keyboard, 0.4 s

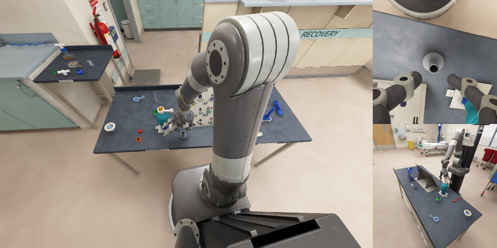R -20 680 428, -6 100 -2, -97 -6 -22, 39, tips 0 -33 176, 30 124 157, 0 30 178, -30 125 157. Base. Camera 782, 0 82 57, 100 0 0

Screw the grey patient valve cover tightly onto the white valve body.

> a1 f15
